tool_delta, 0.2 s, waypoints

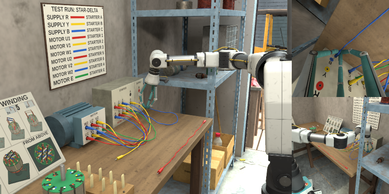R -1 486 1542, -20 97 11, -31 4 -95, 6, tips 0 -14 198, 6 4 197, -6 4 198. Base. Camera 533, 0 27 96, 100 1 0

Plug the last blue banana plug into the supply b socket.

R496498504500500502494t500517494i498490497m502489497 B500500500
